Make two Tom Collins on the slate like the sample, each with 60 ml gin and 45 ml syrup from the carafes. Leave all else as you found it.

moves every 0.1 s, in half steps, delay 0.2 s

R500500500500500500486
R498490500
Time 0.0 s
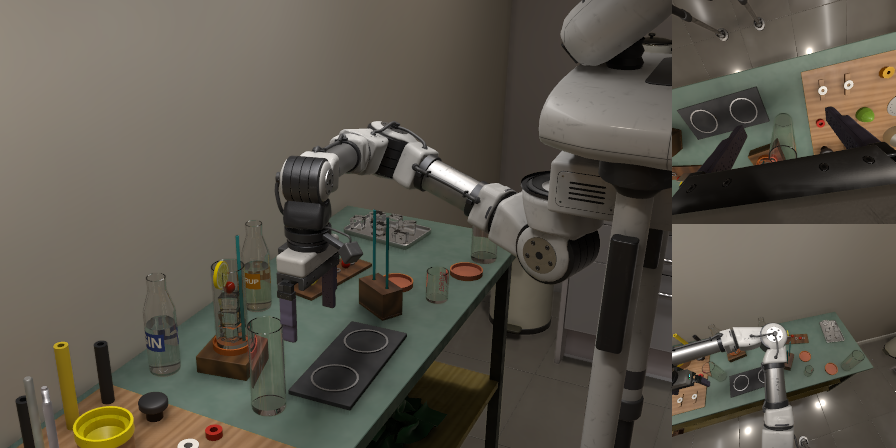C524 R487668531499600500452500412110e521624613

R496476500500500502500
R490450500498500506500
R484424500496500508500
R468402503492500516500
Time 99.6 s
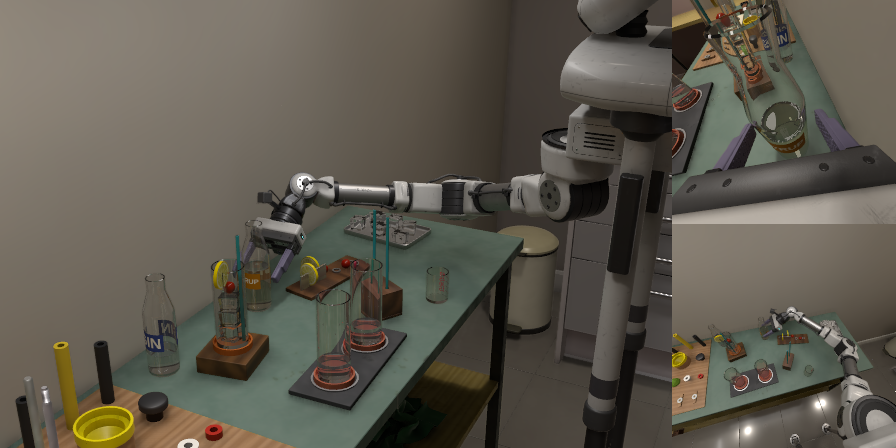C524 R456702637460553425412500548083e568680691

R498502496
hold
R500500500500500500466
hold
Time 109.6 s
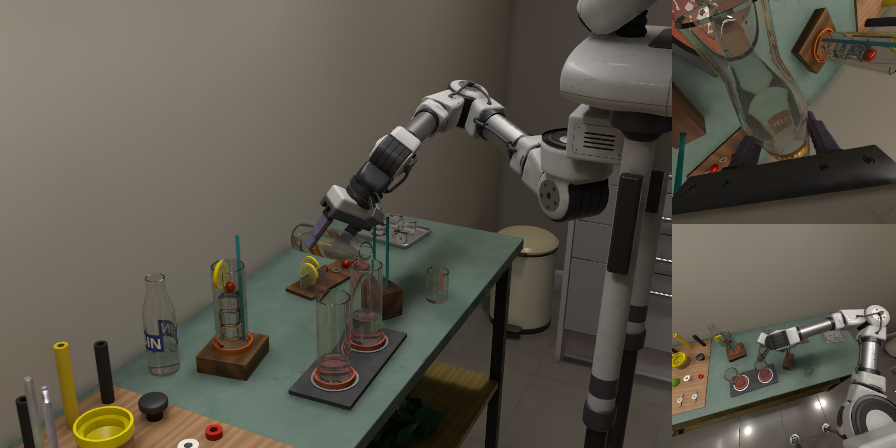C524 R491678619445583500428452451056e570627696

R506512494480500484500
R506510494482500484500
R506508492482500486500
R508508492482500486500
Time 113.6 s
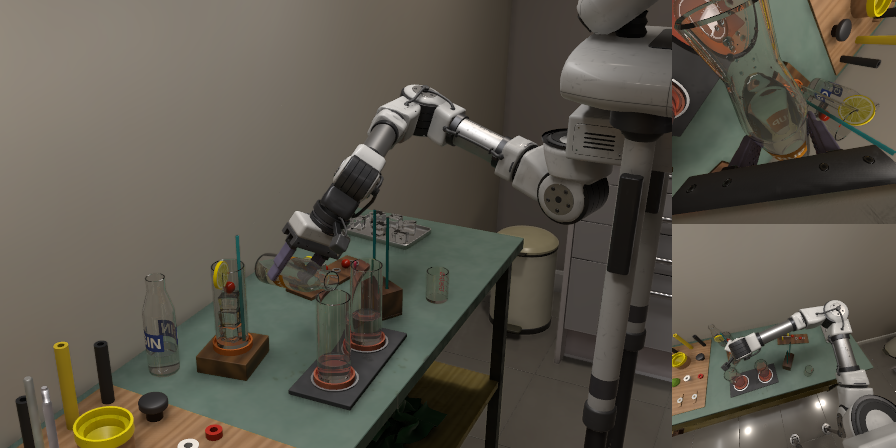C524 R474678588443582502429452449056e542621671

R500486500510500510500e490510492
R500492500506500506500e494506494
R502494500504500504500
hold
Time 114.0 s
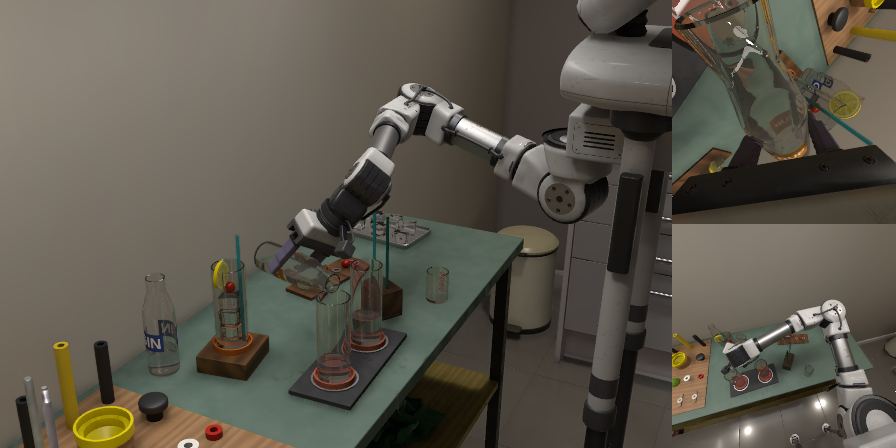C524 R474674589435576510434450444056e540620668

R500496500
R500498500502500500500
R500496500502500502500
hold
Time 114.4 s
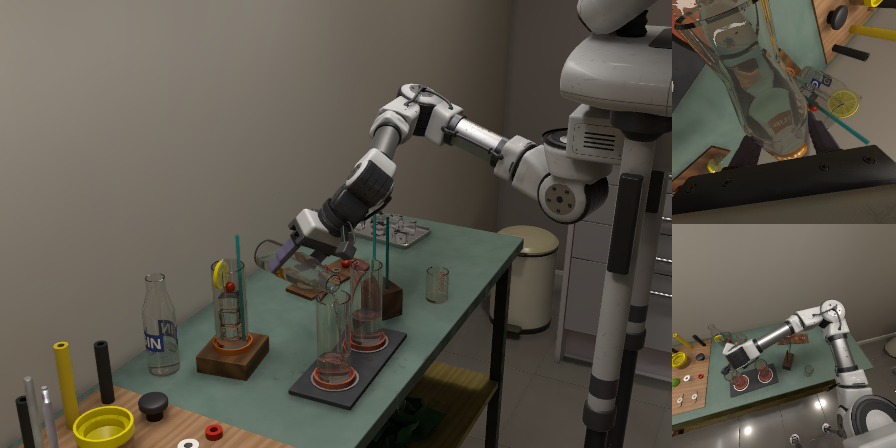C524 R474674589435575511434451443056e540620667

hold
R502504500494500496500
R502510498488500490500
R502514500486500488500
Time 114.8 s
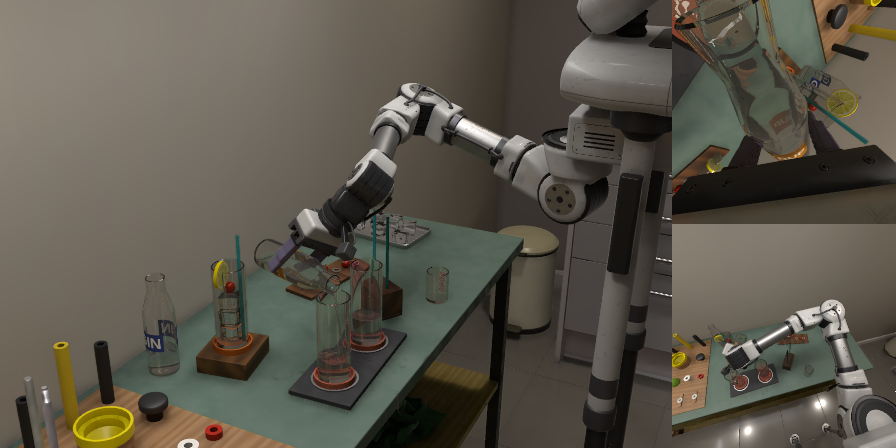C524 R474674589435575510434450444056e540620668

R500510500486500490500
R500506498492500494500
hold
R502498500
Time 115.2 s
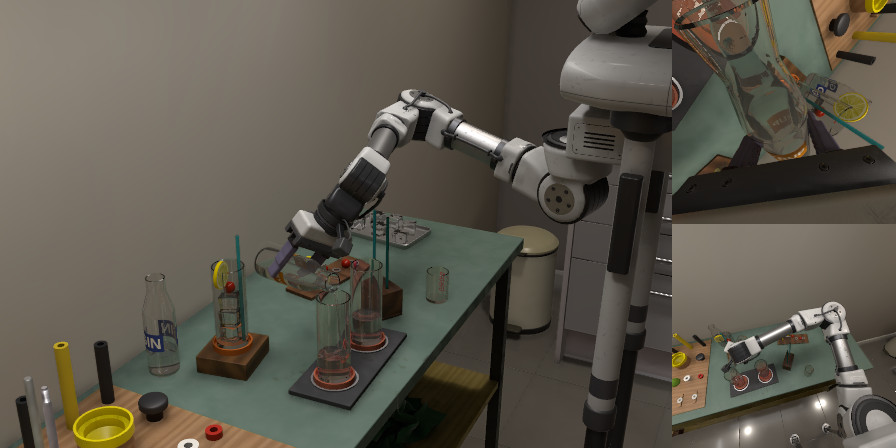C524 R474677589440580504430451448056e541624670

R502496500500500500500
hold
hold
hold
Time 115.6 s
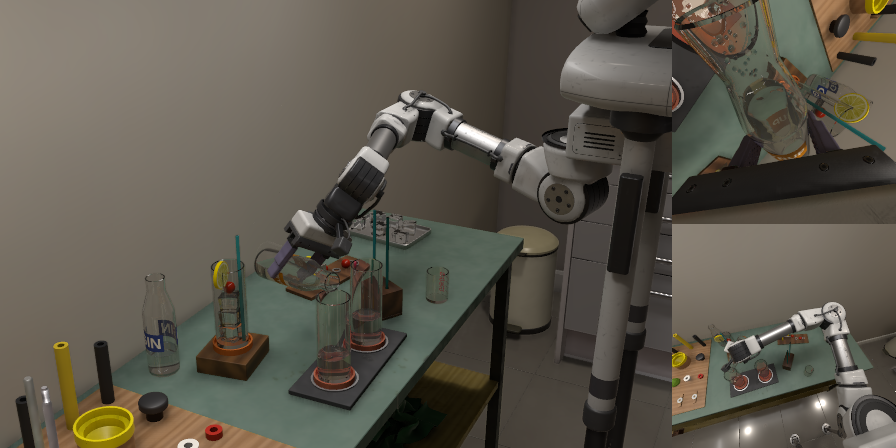C524 R474677588441580504430451448056e541624670

hold
hold
hold
hold
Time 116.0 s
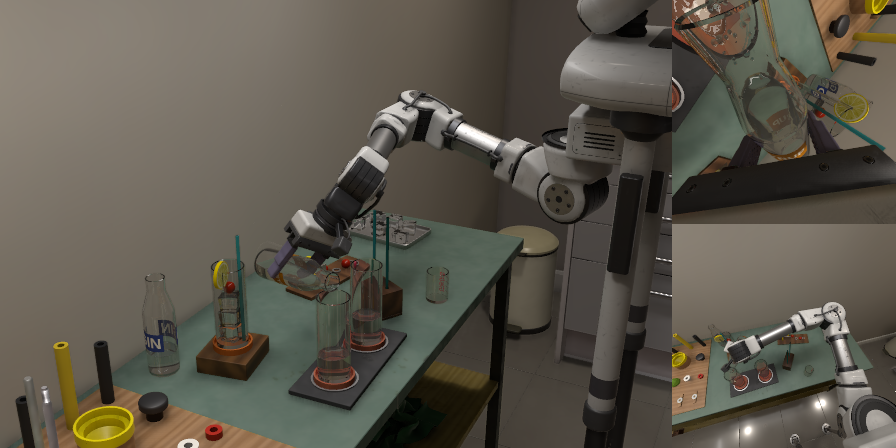C524 R474677588441580504430451448056e541624670

hold
hold
hold
hold
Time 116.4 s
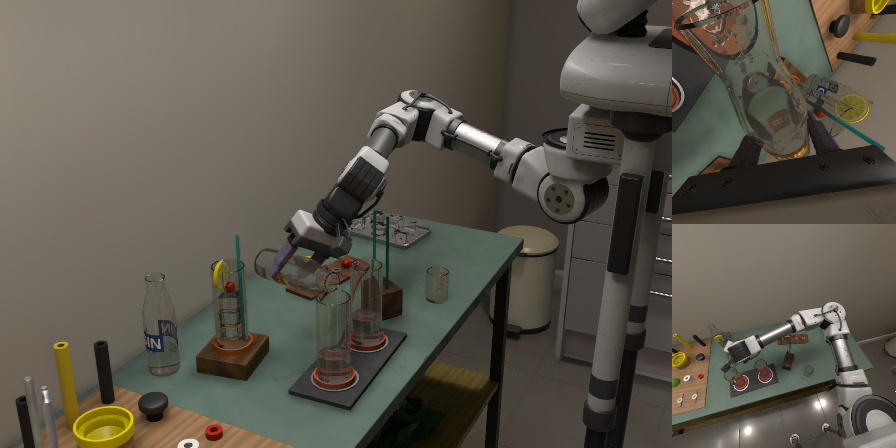C524 R474677588441580504430451448056e541624670

hold
hold
hold
hold
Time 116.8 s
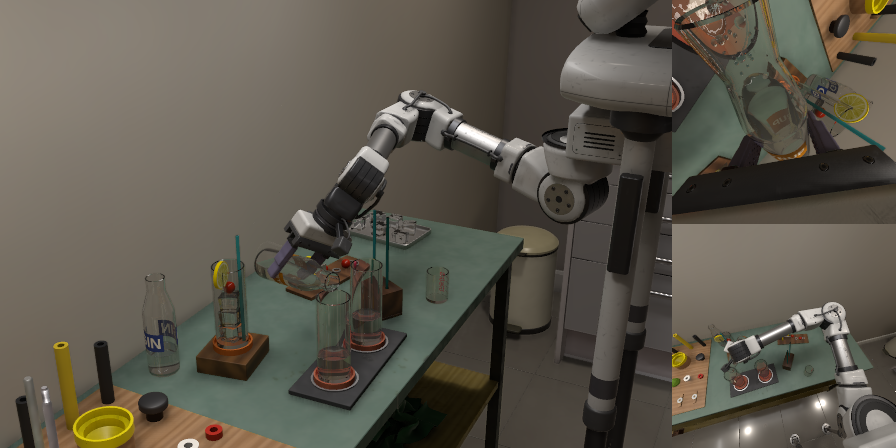C524 R474677588441580504430451448056e541624670

hold
hold
hold
hold
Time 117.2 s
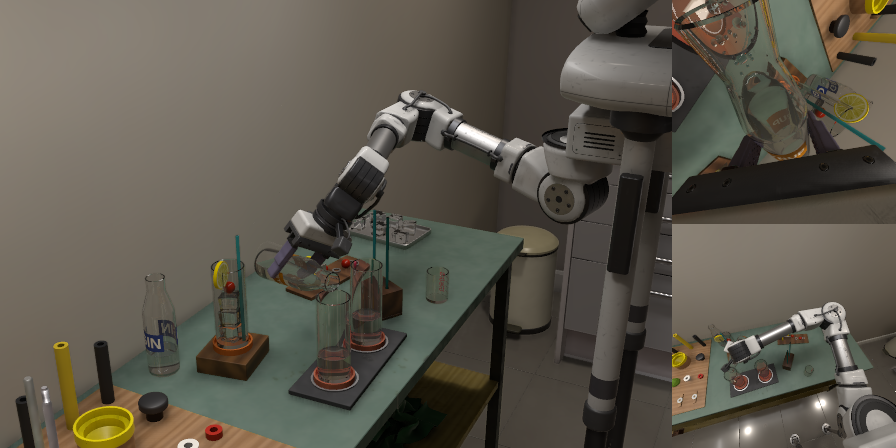C524 R474677588441580504430451448056e541624670

hold
hold
R500494502504500504500
R500490502508500506500
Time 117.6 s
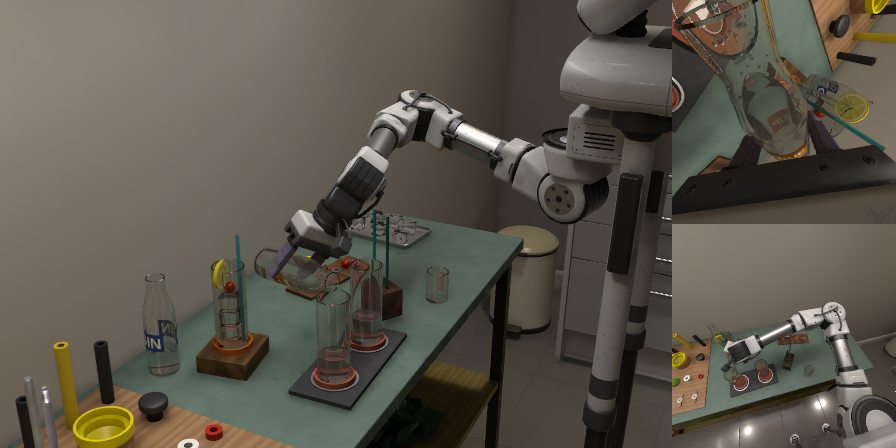C524 R474677588441580504430451448056e541624670

R502486500512500508500
R500484500512500510500
R500486500510500510500
R500488500510500508500
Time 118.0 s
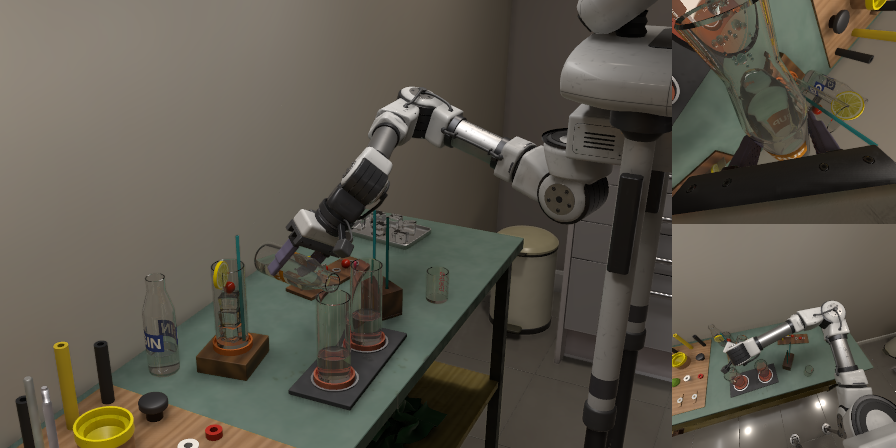C524 R474675589436577509433451445056e540621668

R502490500506500506500
R502494500504500504500
hold
hold
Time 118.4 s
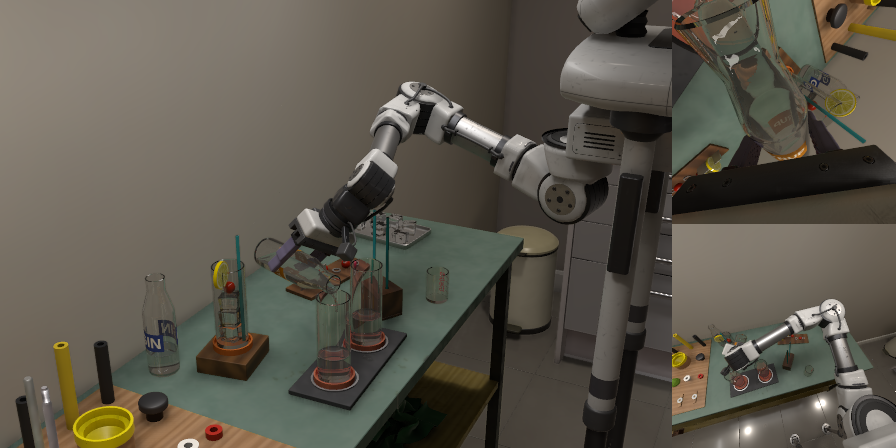C524 R474673589433573512435450443056e540619667

R500504500494500494500
R500512498486500488500
R502518498480500484500
R502520498478500482500
